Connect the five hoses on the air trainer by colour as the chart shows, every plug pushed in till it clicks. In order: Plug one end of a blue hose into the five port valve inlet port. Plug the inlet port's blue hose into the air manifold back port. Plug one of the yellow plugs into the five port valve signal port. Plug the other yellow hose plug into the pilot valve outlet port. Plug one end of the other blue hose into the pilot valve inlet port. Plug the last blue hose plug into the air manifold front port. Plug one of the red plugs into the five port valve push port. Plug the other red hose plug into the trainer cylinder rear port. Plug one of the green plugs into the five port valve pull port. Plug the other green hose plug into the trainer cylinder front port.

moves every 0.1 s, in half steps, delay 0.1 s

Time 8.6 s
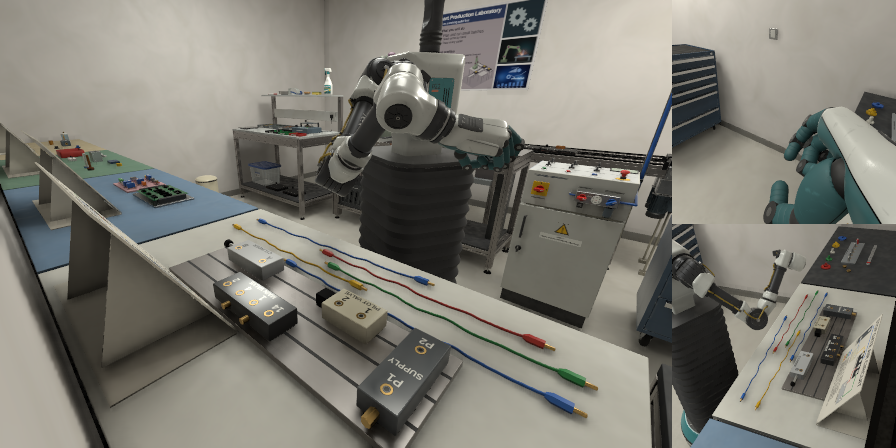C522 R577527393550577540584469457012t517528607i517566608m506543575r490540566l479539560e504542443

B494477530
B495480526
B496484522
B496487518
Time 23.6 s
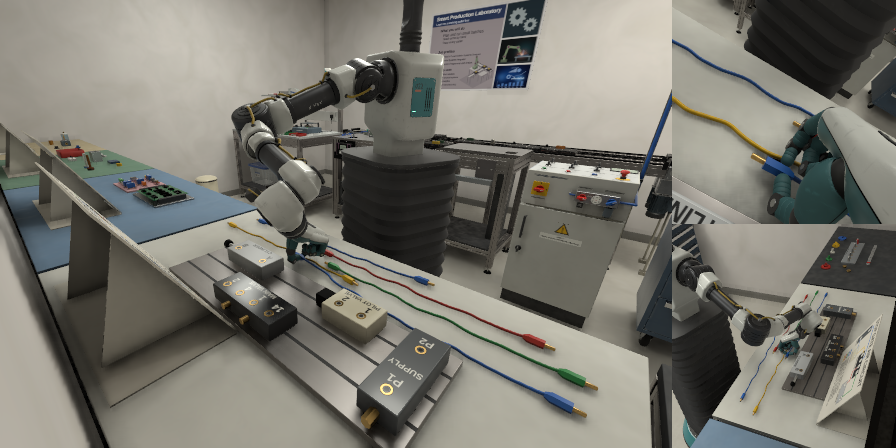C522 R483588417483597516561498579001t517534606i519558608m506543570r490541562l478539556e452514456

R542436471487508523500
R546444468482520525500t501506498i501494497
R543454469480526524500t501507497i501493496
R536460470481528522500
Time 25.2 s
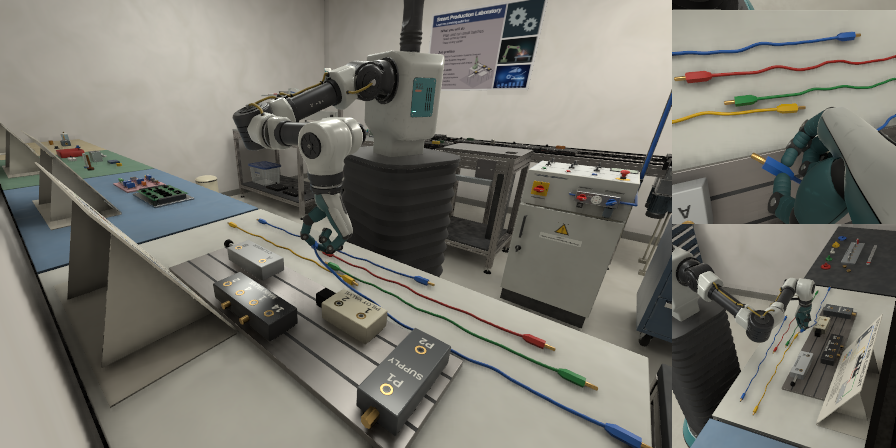C522 R491570389442582499582558501001t518535606i519558608m507544567r490541560l479540554e454513452

R486494463474530508500t501514492m500501498r500501498l500501498
R484494462474532508500t501513493i502487492m500501497r500501498
R484494464475530506500t501514492i502486491r500501498l500501498
R484496464473530505500t502513493i503487492r500501498
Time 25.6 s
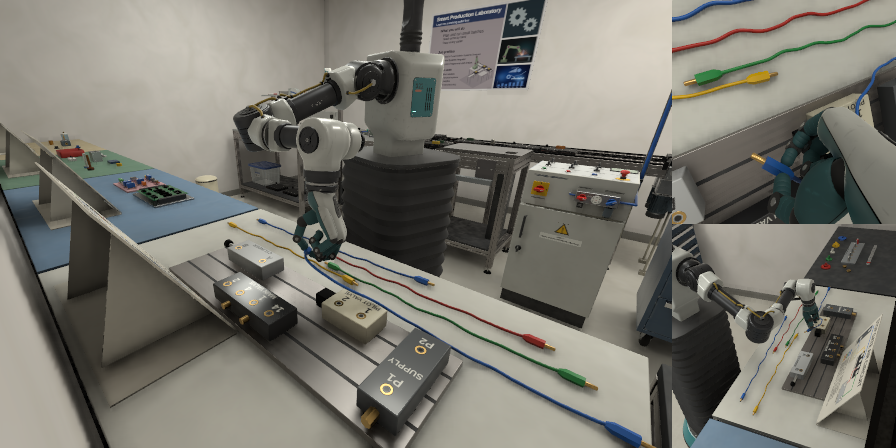C522 R487569382438579499576559474001t517535606i518558608m507545564r490542557l478542552e455515452

R481494465473530505500m500500499
R480494467473530505500t502514492
R478492466472530504500i503486491
R479494468472530504500t502515491
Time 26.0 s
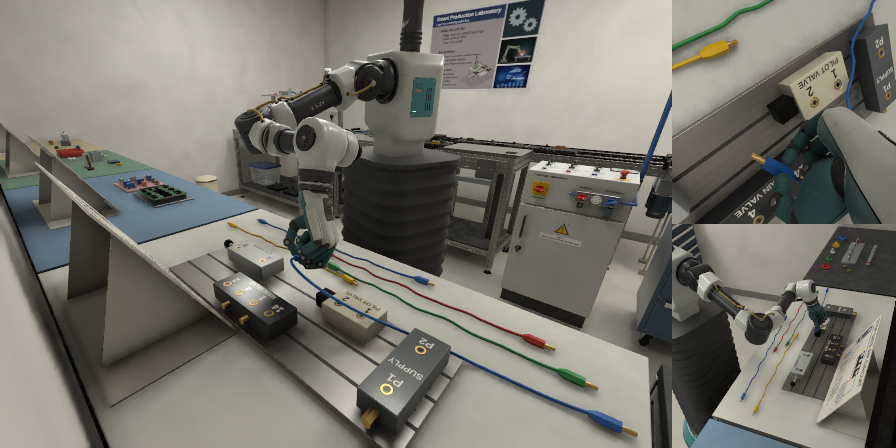C522 R482568375435576498566555448001t517535606i518558608m507545563r490543556l478542551e455517453

R478494470471530502500t502517490i503484489
R477496474471530502500t502518489i503483488
R474494475471530502500
R476496476471528502500t503519488i503482487
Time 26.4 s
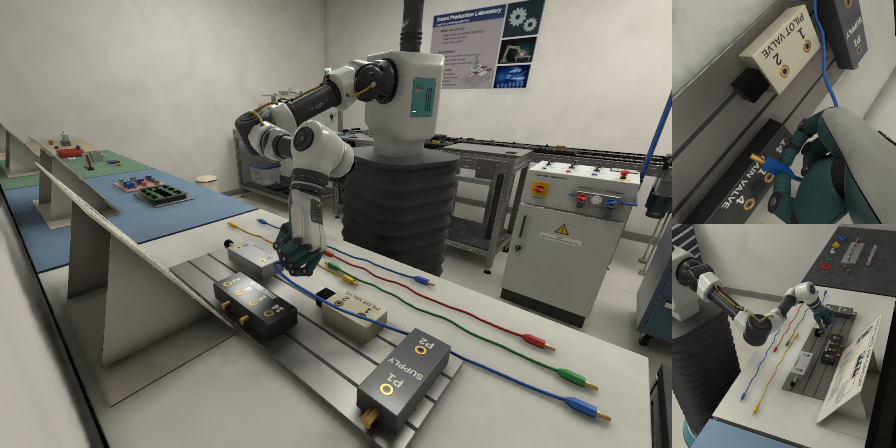C522 R477568369434575497552543426001t517535606i519558608m507545563r490543556l478542551e455518455

R475496478469526501500
R472496479469526501500
R471496482469526501500t502516491i503484490m500500499l500500499
R472498485467526500500t502513493i503488492r500500499
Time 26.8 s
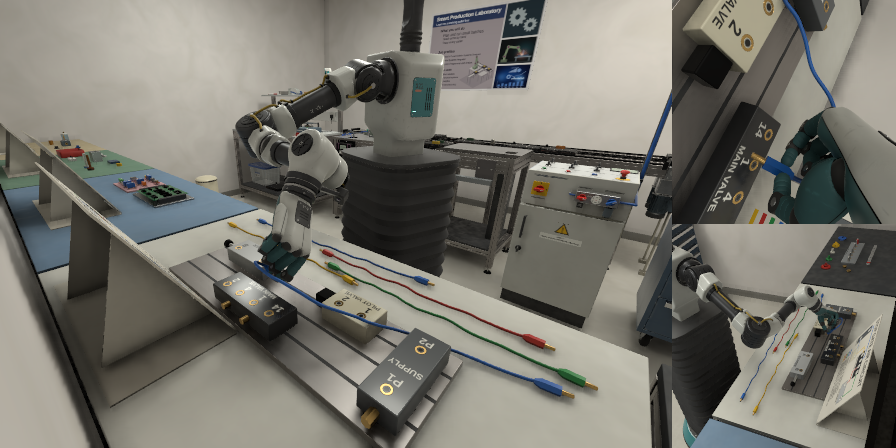C522 R471567364433574494536525410001t518535606i519558608m507545563r490543556l478542551e454520457

R471502487467524500500
R472502489468520498500
R475502493472516498500
R482502496478512499500
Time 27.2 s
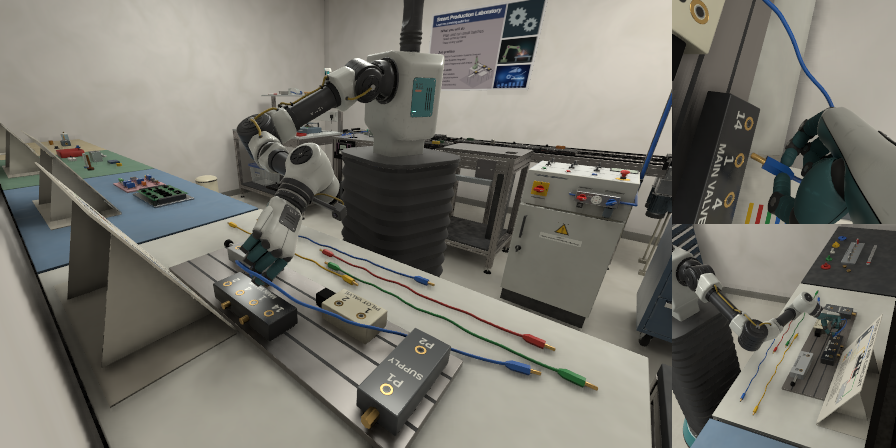C522 R465568362432572488522505403001t518535606i519558608m507545562r490543555l478542550e453521460

hold
R500498500
hold
hold
R484506497
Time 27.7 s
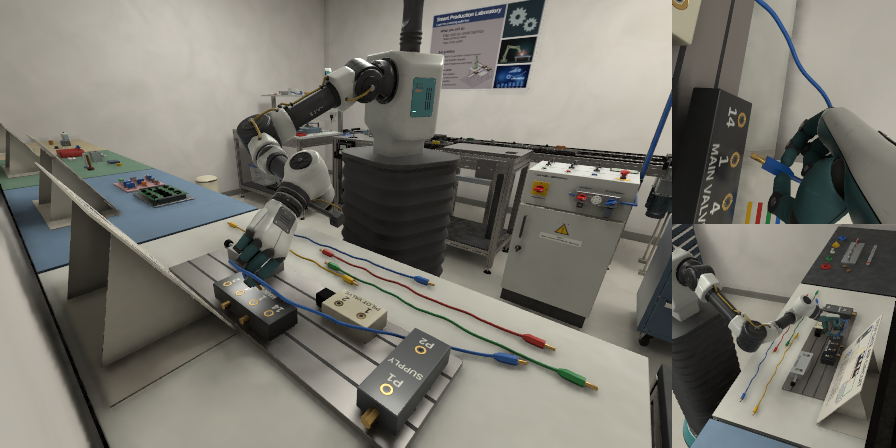C522 R464568361432572487520500402001t518535606i519558608m507545562r490543555l478542550e453522461

R469518495
R469526495
R482524496
R492518498498498499500
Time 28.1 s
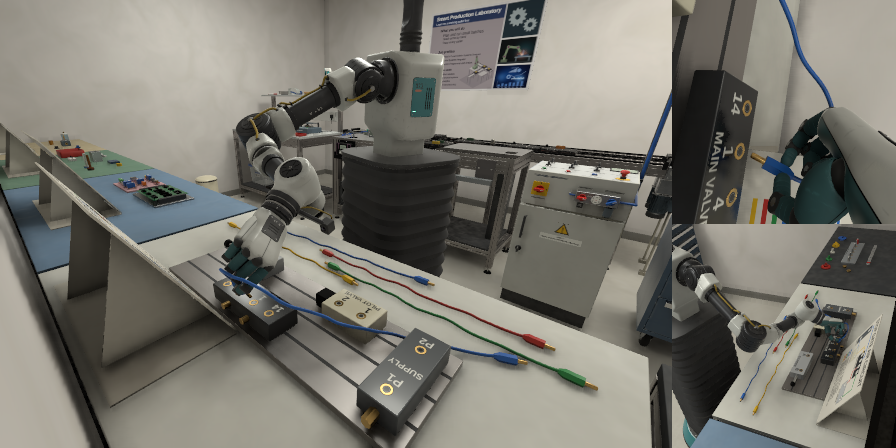C522 R458573360432572487520501402001t518535606i519558608m507545562r490543555l478542550e453523462

R500510500
R502504501
R504502502
R502502501t502515491i503485490m500500501l501500501
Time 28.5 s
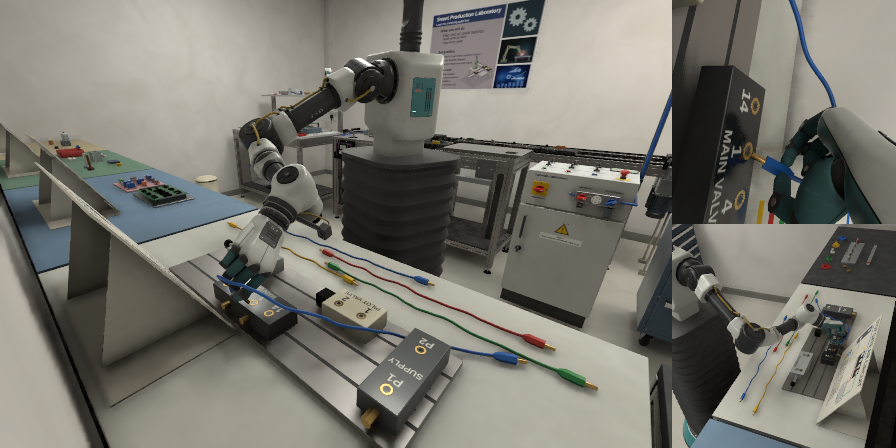C522 R458575360432572485521500402001t517535606i519558608m507545562r490543555l478542550e454524463

Rt503518489i504483488
Rt503520487i504481486
Rt504523485i505479484
Rt504525483i506477482
